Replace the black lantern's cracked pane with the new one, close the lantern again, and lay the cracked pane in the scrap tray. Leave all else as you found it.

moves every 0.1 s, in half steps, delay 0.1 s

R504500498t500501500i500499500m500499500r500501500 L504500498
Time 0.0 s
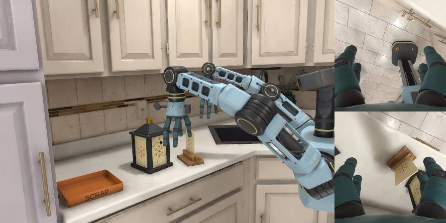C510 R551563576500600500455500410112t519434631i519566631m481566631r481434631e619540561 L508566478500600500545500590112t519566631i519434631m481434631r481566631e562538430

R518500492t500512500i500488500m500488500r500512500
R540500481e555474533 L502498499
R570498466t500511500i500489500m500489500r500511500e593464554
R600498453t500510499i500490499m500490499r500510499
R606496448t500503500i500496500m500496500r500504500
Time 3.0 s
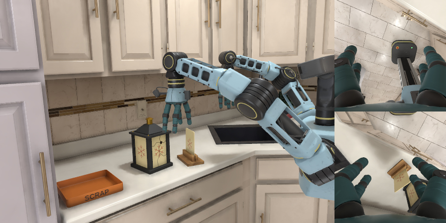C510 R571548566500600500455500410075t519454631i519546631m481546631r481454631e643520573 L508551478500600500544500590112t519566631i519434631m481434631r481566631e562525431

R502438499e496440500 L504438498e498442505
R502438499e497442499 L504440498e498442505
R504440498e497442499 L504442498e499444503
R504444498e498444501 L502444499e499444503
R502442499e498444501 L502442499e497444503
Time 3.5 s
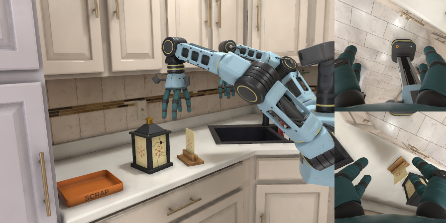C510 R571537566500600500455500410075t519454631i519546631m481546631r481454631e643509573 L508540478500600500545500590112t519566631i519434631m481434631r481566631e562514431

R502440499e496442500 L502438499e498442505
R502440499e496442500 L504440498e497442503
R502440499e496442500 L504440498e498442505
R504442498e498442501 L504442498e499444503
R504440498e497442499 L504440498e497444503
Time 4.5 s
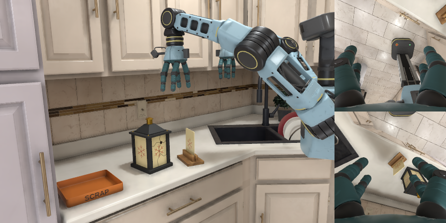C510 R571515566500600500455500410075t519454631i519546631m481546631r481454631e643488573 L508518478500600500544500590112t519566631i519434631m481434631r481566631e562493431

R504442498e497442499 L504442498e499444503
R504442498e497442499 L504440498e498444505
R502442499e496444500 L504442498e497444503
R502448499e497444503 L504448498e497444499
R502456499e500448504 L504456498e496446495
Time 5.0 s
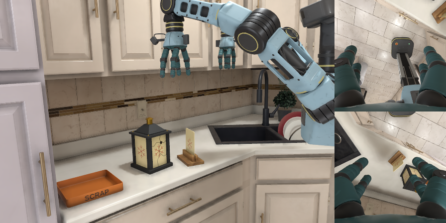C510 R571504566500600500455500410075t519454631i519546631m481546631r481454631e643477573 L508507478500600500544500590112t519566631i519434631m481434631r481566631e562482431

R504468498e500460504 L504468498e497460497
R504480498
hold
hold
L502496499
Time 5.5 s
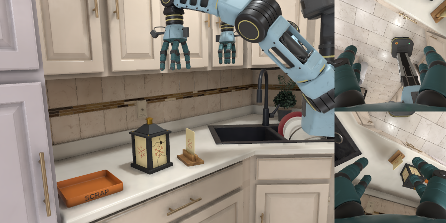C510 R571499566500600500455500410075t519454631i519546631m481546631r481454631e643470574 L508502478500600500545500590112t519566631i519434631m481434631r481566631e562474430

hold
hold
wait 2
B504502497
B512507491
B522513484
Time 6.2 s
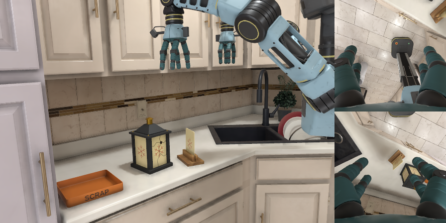C510 R572499566500600500455500411075t519454631i519546631m481546631r481454631e642470574 L508502478500600500545500589112t519566631i519434631m481434631r481566631e559474431

B532519477
B540523472
B547526467
B551528464
B554529462
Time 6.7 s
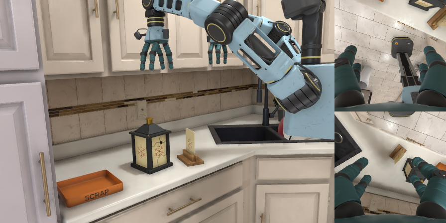C510 R557499572500600500447500415075t519454631i519546631m481546631r481454631e628470573 L486502491500600500553500585112t519566631i519434631m481434631r481566631e531475441

B554530462
B553529463
B549527465
B544524469
B536521474
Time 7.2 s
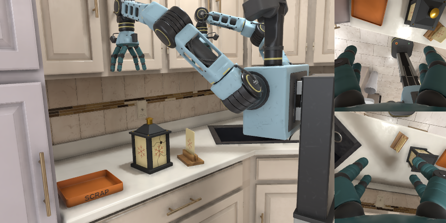C510 R542499583500600500437500422075t519454631i519546631m481546631r481454631e615469575 L461502510500600500563500578112t519566631i519434631m481434631r481566631e504474452

B528516480
B518510487
B509505494
hold
hold
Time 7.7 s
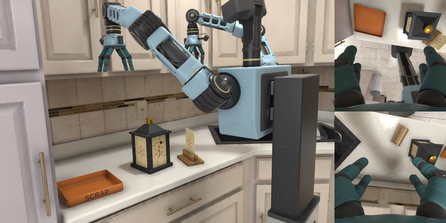C510 R534499589500600500432500426075t519454631i519546631m481546631r481454631e607469576 L449502522500600500568500574112t519566631i519434631m481434631r481566631e488474460

hold
hold
hold
L503512507500510500500t500489500i500511500m500511500r500489500
L515520515500520500500t500488500i500512500m500512500r500488500
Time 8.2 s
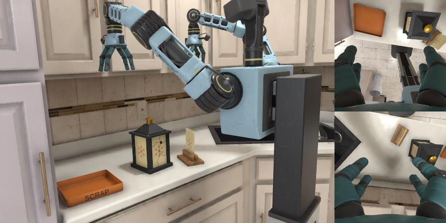C510 R535499589500600500432500426075t519454631i519546631m481546631r481454631e606470576 L449502522500600500568500574112t519566631i519434631m481434631r481566631e488474461

L525534524500534500500t500489500i500511500m500511500r500489500
L531544532500544500500t500489500i500511500m500511500r500489500
L532554539500552500500t500489500i500511500m500511500r500489500
L531558543502554499500t500489500i500511500m500511500r500489500
L531558543502556499500t500489500i500511500m500511500r500489500
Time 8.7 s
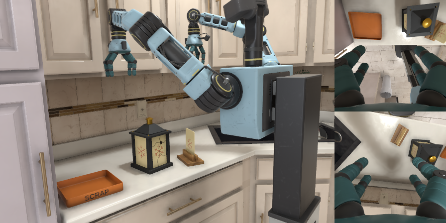C510 R535499589500600500432500426075t519454631i519546631m481546631r481454631e606470576 L454510527500600499584500555077t519546631i519452632m481452632r481548632e487476462

L531558543502556499500t500489500i500511500m500511500r500489500
L533556542502556499500t500489500i500511500m500511500r500489500
L533556542502556499500t500489500i500511500m500511500r500489500e494516527
L533556542500554500500t500495500i500511500m500511500r500489500
L533558542500554500500t500495500i500505500m500505500r500495500
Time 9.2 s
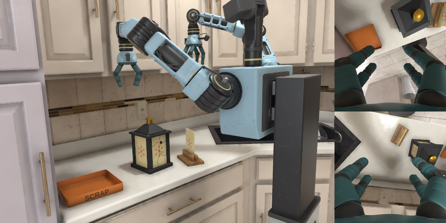C510 R535499589500600500432500426075t519454631i519546631m481546631r481454631e606469576 L459520535500600500597500524048t519531632i519466632m481466632r481534632e485479465

L533556542500554500500t500497499i500502499m500502499r500498499
L533558542502556499500t500493498i500508498m500508498r500492498
L533556542502556499500t500499500i500502500m500502500r500498500
L531558543502556499500i500501500m500501500r500499500
R503498497 L531556543502554499500
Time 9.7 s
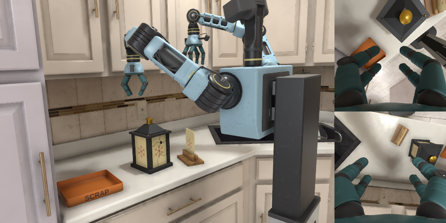C510 R535499589500600500432500426075t519454631i519546631m481546631r481454631e606469576 L465532545500600499599500484033t519524631i519475631m481475631r481525631e484484472

L531556543502554499500
L533556542502554499500
L533558542502556499500e505526542
L531558541503554501500
L530554539501552502500
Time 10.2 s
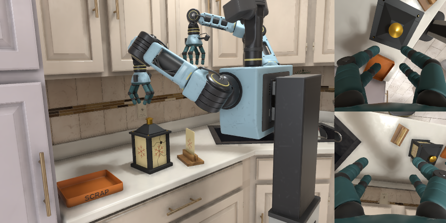C510 R535499589500600500432500426075t519454631i519546631m481546631r481454631e607469576 L471543554500600499586499449035t519525631i519474631m481474631r481526631e484489479

L527546532500544500500
L522536526500536500500
L515522515
L507512506502512499500
hold
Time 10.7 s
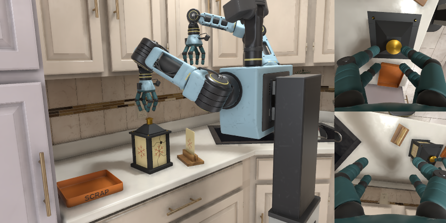C510 R535499589500600500432500426075t519454631i519546631m481546631r481454631e607469576 L475551560500600499571499429035t519525631i519474631m481474631r481526631e485492484

hold
hold
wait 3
L503498497
L502498495
hold
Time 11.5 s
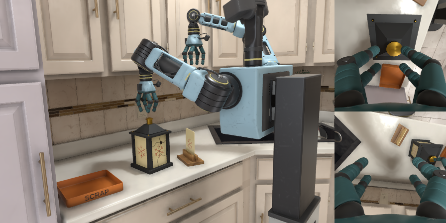C510 R535499589500600500432500426075t519454631i519546631m481546631r481454631e607469576 L475552560500600500569500428035t519525631i519474631m481474631r481526631e485493484

hold
hold
L508518492
L513536490500502500500
L512556488
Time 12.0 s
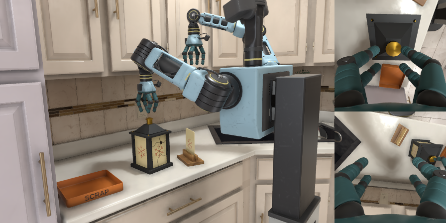C510 R535499589500600500432500426075t519454631i519546631m481546631r481454631e607469576 L476554559500600500569500428035t519525631i519474631m481474631r481526631e484493483

L509564490
L506564493
L505556496
L503538497
hold
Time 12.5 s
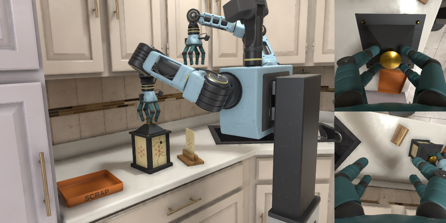C510 R535499589500600500432500426075t519454631i519546631m481546631r481454631e607469576 L477565559500600500569500427035t519525631i519474631m481474631r481526631e482497483

hold
Lt500494500i500505500m500505500r500495500
hold
Lt500494500
Lt500494500i500505500m500505500r500495500
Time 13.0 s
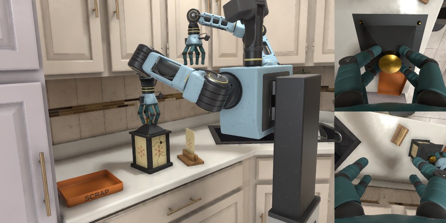C510 R535499589500600500432500426075t519454631i519546631m481546631r481454631e607469576 L477566558500600500569500427025t519520631i519478631m481478631r481522631e482497483

Lt500494500i500505500m500505500r500495500
Lt500499500
Li500500501m500502500r500495500
Lm500499500r500495500
Lt500498500i500501500m500501500r500500501
Lt500493498i500510497m500509497r500492497
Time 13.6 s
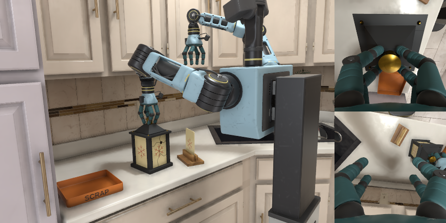C510 R535499589500600500432500426075t519454631i519546631m481546631r481454631e607469576 L477566558500600500569500427020t519517631i519481632m481481631r481516631e482497483

hold
hold
Lt500495498i500507497m500506498r500494498
Lt500496499i500506498m500506499r500494498
L501498497t500495499i500506498m500506499r500493498
Li500508497m500507497r500493497
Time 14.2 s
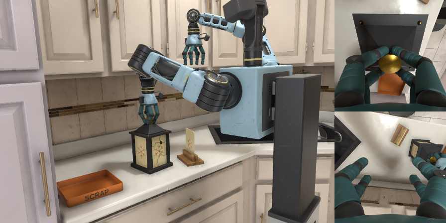C510 R535499589500600500432500426075t519454631i519546631m481546631r481454631e607469576 L477566559500600500569500427003t519509629i519490629m481491629r481509629e482497483

Lt500494498i500509497m500508497r500491497
Lt500493497i500511496m500510496r500490496
Lt500492497i500512495m500510496r500489496
L501496497t500492497i500513494m500511495r500488495
L501478497t499491496i500514493m500513494r500487494
L502458495t499491496i500516492m500514493r500485493
L501442487t499491496i500517492m500515493r500484492e508472488
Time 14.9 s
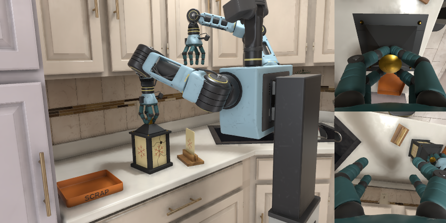C510 R535499589500600500432500426075t519454631i519546631m481546631r481454631e607469576 L477565559500600500569500427000t519506629i519492629m481493628r481506629e482496483

L499438472t499490495i500518490m500516491r500483491
L495454443t499489495i500519490m500518491r500482490
L490472415t499488494i500520489m500519489r500481489
L486492386500498500500i500521489m500520489r500480489
L482502366t499487494i500522488m500520488r500479488
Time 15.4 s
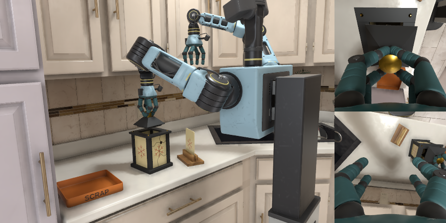C510 R535499589500600500432500426075t519454631i519546631m481546631r481454631e607469576 L476556552500600500569500427000t519506629i519493629m481494628r481506629e481491476

L482508356t499486493i500522487m500521487r500478487e470490367
L485510352i500523485m500522486r500477485e474502363
L486516356497498499500t499485492i500525485m500524485r500476485e475524365
L489524366i500526484r500475484e476542373
L490542389t499484491i500526483m500526483r500474483e477560395
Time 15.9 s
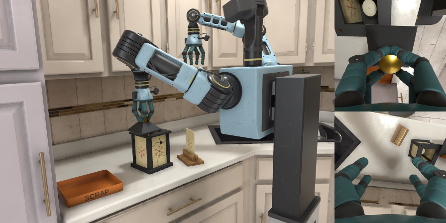C510 R535499588500600500432500426075t519454631i519546631m481546631r481454631e607469576 L473558526500600501569501428000t519505629i519494629m481494628r481506628e475489450

L492566414t499483490i500527482m500526482r500473482e480564422
L496596445t499482490i500528481m500527481r500472481e478570459
L498618470i500529480m500528481r500471480e477568488
L502634488
L505642496m500528480
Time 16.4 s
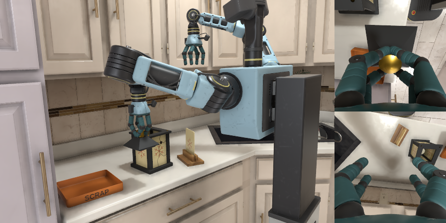C510 R535499588500600500432500426075t519454631i519546631m481546631r481454631e606470576 L471574510500600500570500429000t519505628i519494629m481494628r481505628e470504436

L504642498e481564526
L503636497e483564527
L503618497
L503598497
L504572498e494542516
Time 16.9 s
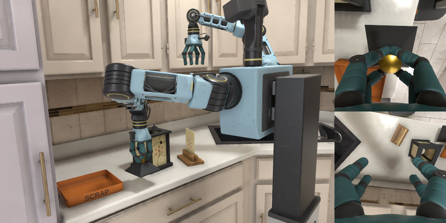C510 R535499589500600500432500426075t519454631i519546631m481546631r481454631e607469576 L471600510500600499570499429000t519505628i519494629m481495628r481505628e466515441

L504550498t499486493i500523486m500522486r500477486e496536506
L504528498t500495498i500508496m500508496r500492496
Lt500501500i500499500m500499500r500501500
Lt500503500i500497500m500497500r500503500
Lt500505500i500496500m500495500r500505500
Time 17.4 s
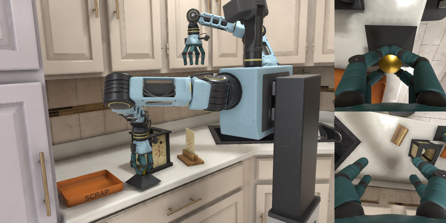C510 R535499588500600500432500426075t519454631i519546631m481546631r481454631e606470576 L471608510500600500570500429000t520506629i519492629m481493629r481507629e466519441

Lt499518501i500484501m500483501r500517501
Lt499521502i500480502m500479502r500520502
Lt499520501i500480501m500487502r500517501
L502500499t499511501i500490501m500495501r500506501
Lt500500501i500499501
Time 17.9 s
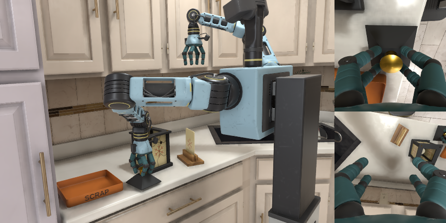C510 R535499589500600500432500426075t519454631i519546631m481546631r481454631e606470576 L471608510500600500570500429041t519529630i519472631m481475631r481527630e466519441

Lt500495501i500504501r500498501
Li500504500
Lt500497500r500499500
hold
hold
hold
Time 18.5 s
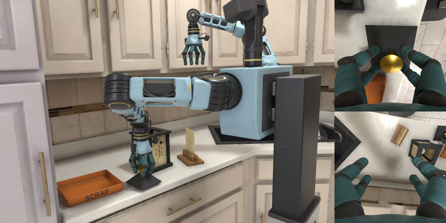C510 R535499589500600500432500426075t519454631i519546631m481546631r481454631e606470576 L471608510500600500570500429034t518525631i519475631m481475631r481525631e466519441

hold
hold
L503498501
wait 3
L502474499
L502448499t500504499i500496500m500496500r500504500
L503418501
L503398503t500503500
L508386508
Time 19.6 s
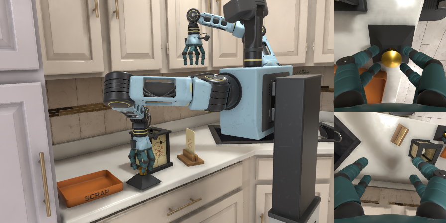C510 R535499589500600500432500426075t519454631i519546631m481546631r481454631e606470576 L471603510500600500570500429039t518528631i519473631m481473631r481527631e466517440

L508380514
L513386525
L517392534e505456526
L523404544
L527416554
